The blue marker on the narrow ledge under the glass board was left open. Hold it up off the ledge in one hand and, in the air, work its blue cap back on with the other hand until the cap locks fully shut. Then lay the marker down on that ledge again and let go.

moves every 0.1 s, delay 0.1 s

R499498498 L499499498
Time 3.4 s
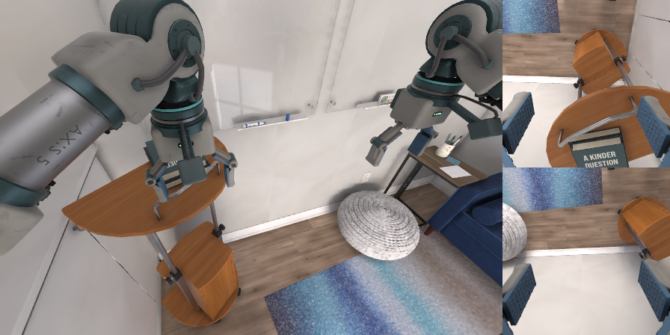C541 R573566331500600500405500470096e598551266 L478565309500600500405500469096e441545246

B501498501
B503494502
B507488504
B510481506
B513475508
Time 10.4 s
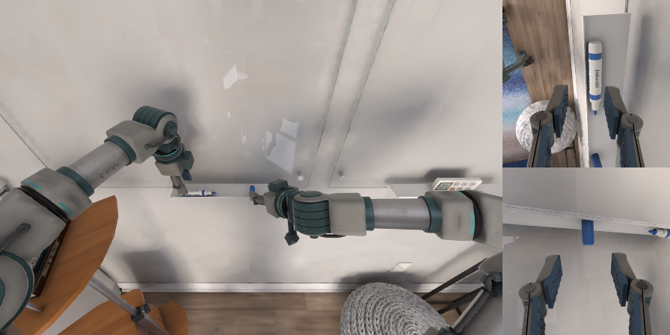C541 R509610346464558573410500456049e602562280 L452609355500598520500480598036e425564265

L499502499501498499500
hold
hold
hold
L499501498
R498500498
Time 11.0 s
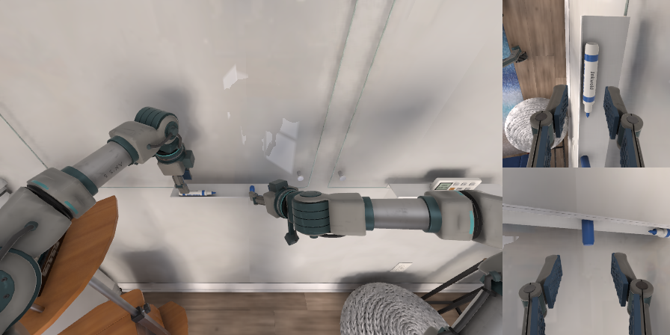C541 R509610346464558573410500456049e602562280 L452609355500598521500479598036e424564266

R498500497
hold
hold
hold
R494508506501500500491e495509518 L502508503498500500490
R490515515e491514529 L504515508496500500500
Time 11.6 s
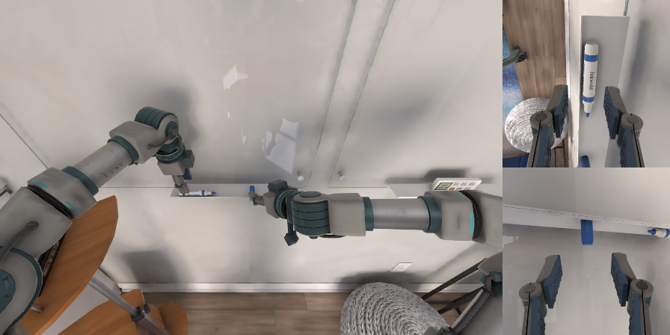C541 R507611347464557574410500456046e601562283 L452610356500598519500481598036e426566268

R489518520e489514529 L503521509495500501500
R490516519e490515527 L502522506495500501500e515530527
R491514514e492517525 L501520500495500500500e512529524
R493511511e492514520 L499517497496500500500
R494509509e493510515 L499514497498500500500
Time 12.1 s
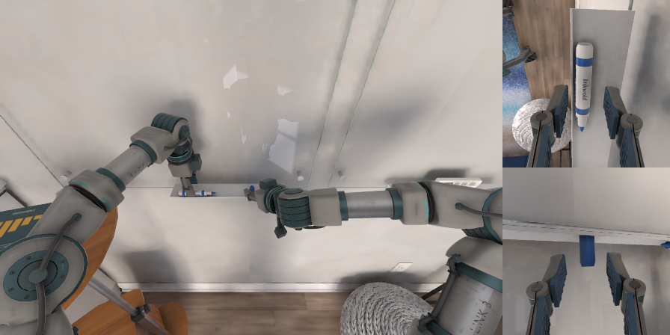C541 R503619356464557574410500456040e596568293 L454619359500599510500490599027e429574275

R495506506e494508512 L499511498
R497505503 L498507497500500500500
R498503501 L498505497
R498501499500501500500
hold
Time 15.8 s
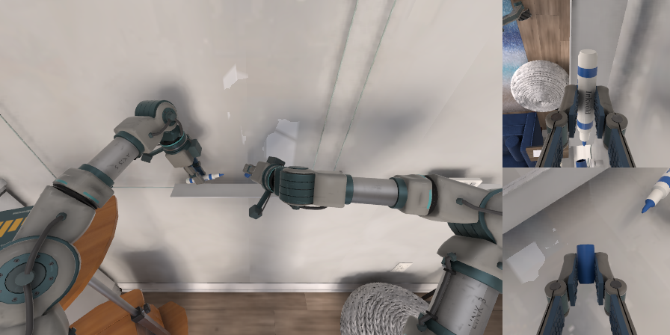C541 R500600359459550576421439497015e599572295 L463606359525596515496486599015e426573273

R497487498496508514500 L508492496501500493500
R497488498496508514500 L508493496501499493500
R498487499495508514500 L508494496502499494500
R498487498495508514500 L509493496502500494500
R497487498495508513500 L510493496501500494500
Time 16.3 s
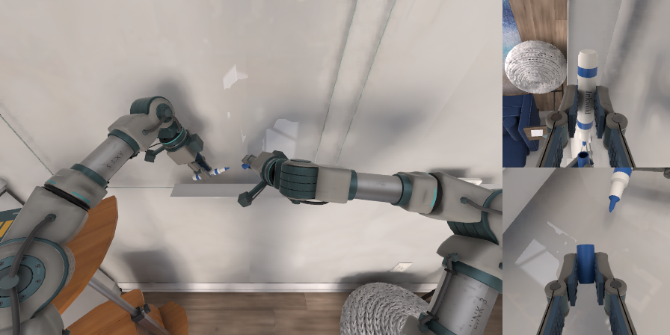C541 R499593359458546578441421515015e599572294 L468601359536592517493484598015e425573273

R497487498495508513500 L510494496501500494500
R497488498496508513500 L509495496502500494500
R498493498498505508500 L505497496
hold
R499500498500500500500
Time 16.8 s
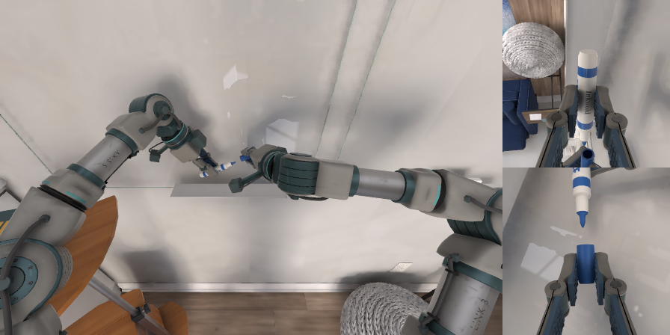C541 R499588360458544580458413526015e598570294 L472598359543588519492483598015e424572272

hold
hold
R499500498500500500500
L498502495
R499499497 L497502495
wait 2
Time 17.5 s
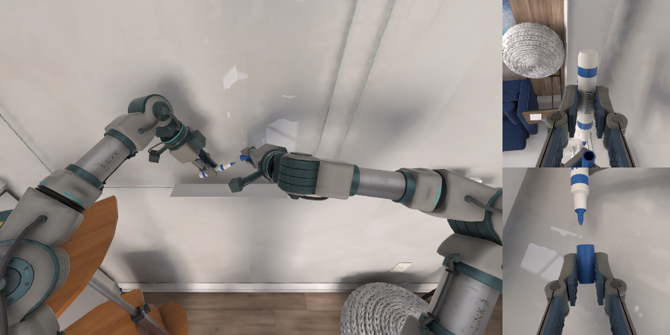C541 R498588359458544580458413526015e598570294 L471599359543588519492483598015e423572272

L499502496
hold
R498501498 L500501497
R495504495 L502500496
R493506493 L503499496
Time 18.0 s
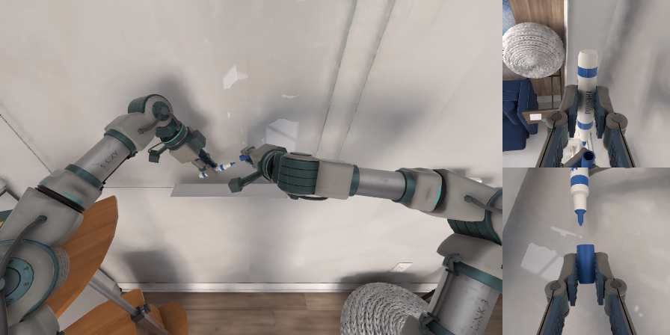C541 R498588359458544580458413526015e597570294 L472599358543588519492483598015e424572272

R492505495 L504499497
R491504497 L504499497
R491504498e492505510 L505499496
R491505498 L505499496
R491504498 L505499496
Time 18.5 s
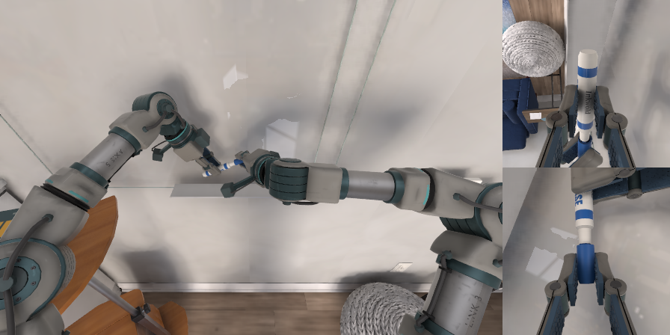C541 R493591358458544580457413526015e594569296 L475597358543588519492483598015e426572272

R491504498 L504498496
R491504498 L504499496
R490505498 L506499495
R490505497 L508498495
R492504497 L508498495
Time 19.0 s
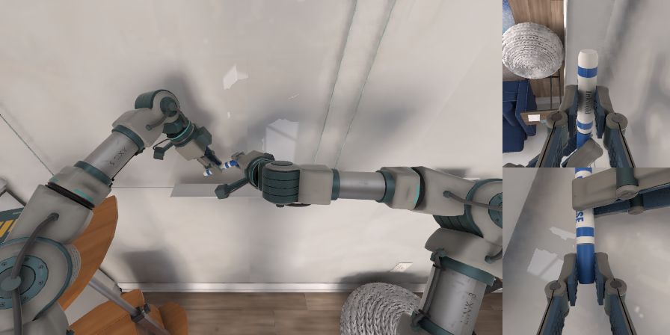C541 R491592358460544580458413526015e592568297 L475597359541589519491483598016e428572273

R496503497 L506500495
R499501497 L503501495
R501500498 L501501495
R502499498 L499502496
L498502496
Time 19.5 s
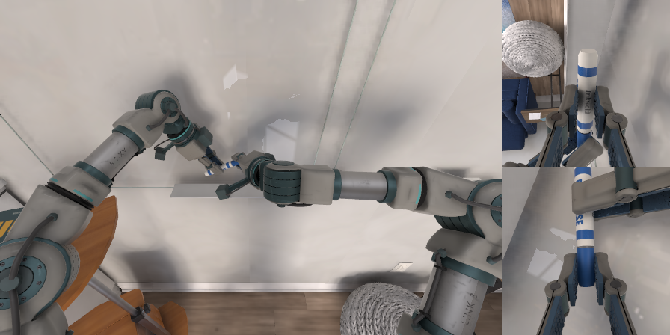C541 R492591358458544580457413526015e593568296 L476597359543588519492483598015e427572273

L497502496500500500500
hold
hold
R500499499500500500528
hold
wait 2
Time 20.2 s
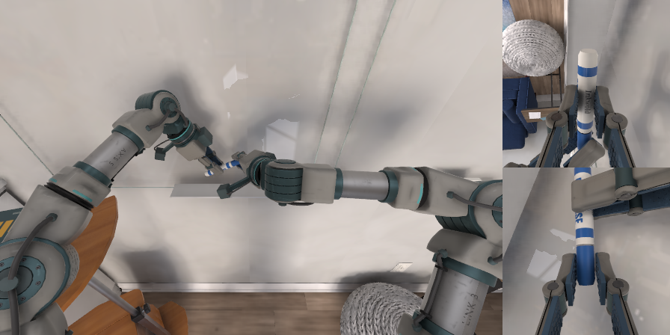C541 R492591358458544579457413526041e593569296 L476597358543588519492483598015e427572272

hold
hold
R501500495
R505495488
R510490479 L495504496500500501500
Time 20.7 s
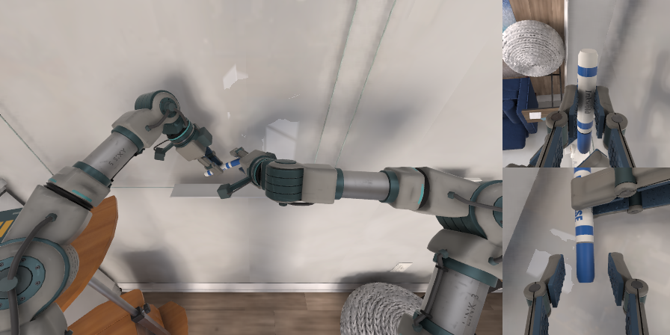C541 R493591357458544579457413526043e594568295 L476597358543588519492483598015e427572272

R517487470e519504490 L479512497499500507500
R523487465e524507487 L464520498498501512500
R527489465e528511485 L459526498497501514500
R528492468e528514486 L461531498496501515500
R525495475 L469536498497501516500
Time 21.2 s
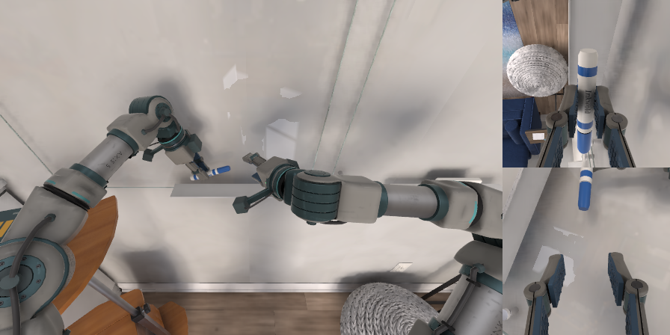C541 R505584341458544580458413525043e608571286 L461605359527595515496486599015e425574273

R519498482 L479539498497500516500
R510500490 L488533497497500516500
L494523497497501514500
L497515497
L499510497500500502500
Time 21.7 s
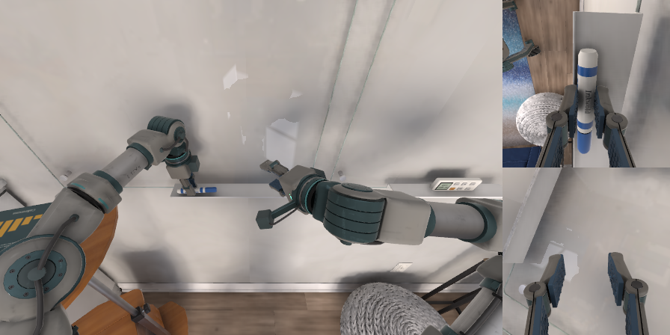C541 R512583335458544579457413526043e612573282 L453622359501600508501492600015e427576276

L498505496
hold
L499502497
hold
L499502497500500500517
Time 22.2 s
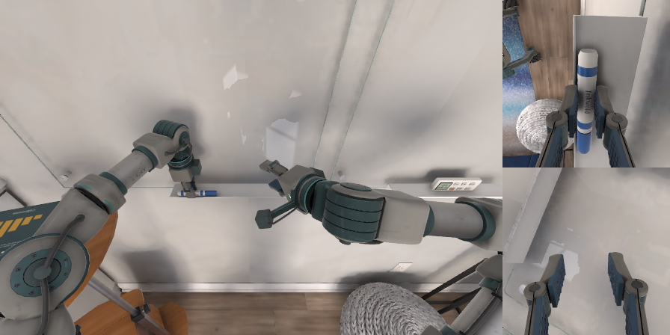C541 R512583335458544579457413526043e612573283 L453623359500600509500491600015e427576276

hold
hold
L499501495
L499498495
L499491495
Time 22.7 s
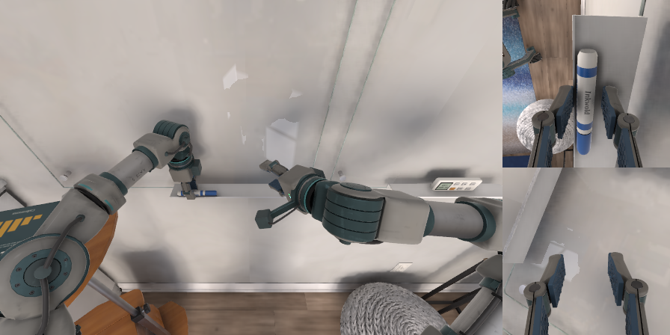C541 R512583335458544579457413526043e612573283 L453623359500600509500491600032e427576276

L499482493
L499473490
L499468486500500500516
L499468481
L498470478
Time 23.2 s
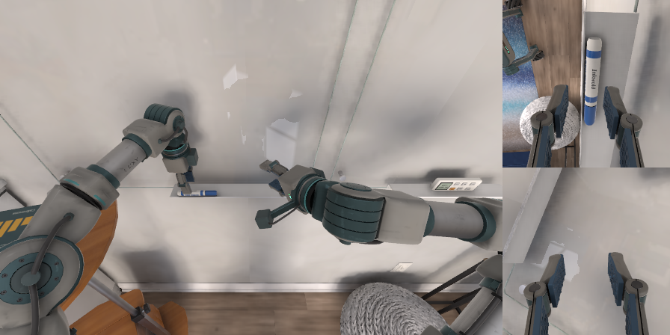C541 R512583335458544579457413526043e612573283 L453608354500600509501491600047e428570272

L498472475
L499475473
L499480474500500500500e504490492
L499487479
L499494487
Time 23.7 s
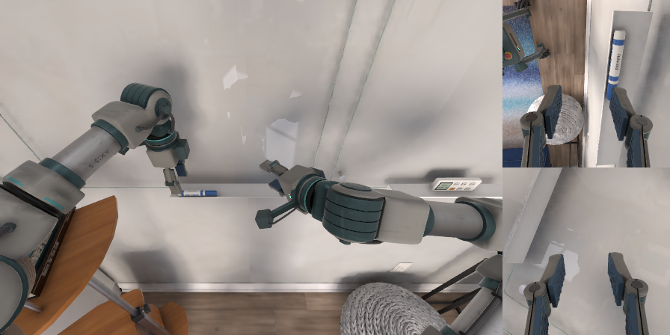C541 R512583335458544579457413526043e612573283 L453595343500600509500491600048e425561262

hold
hold
hold
hold
hold
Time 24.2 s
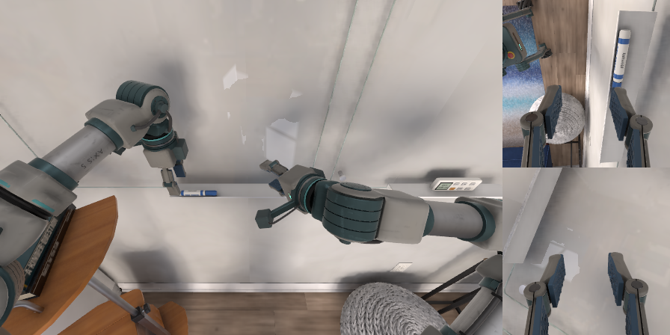C541 R512584335458544579457413526043e612573283 L453594342500600509500491600048e424560262

hold
hold
hold
hold
hold
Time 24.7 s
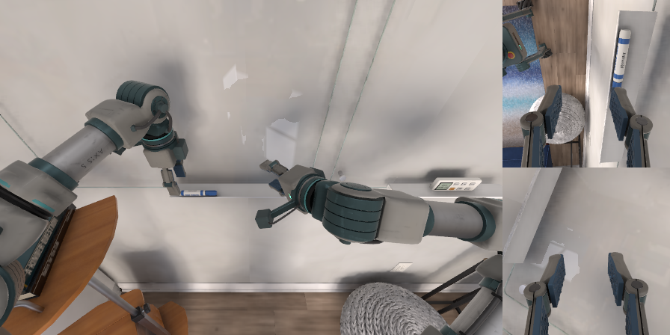C541 R512584335458544579457413526043e612573283 L453594342500600509500491600048e424561262

hold
hold
hold
hold
hold
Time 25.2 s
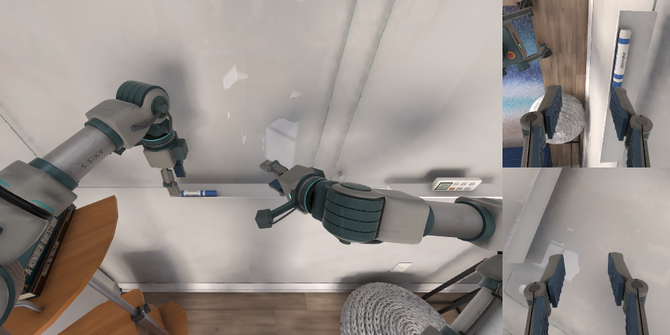C541 R512584335458544579457413526043e612573283 L453594342500600509500491600048e424561262

done
